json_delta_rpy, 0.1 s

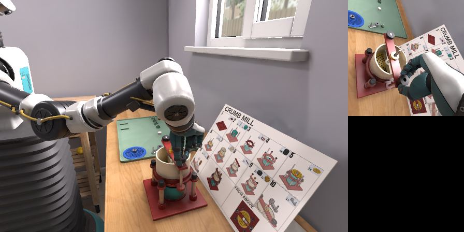R 568 -493 200, 0 0 -100, 64 77 0, 21, tips 15 28 124, 24 64 126, 7 65 125, -10 42 56, -22 42 51. Base. Camera 405 -899 490, 30 88 -36, 95 -32 1

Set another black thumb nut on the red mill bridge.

{"arm": {"position": {"x": -0.1, "y": -0.1, "z": -1.7}, "grip": 0.06}}
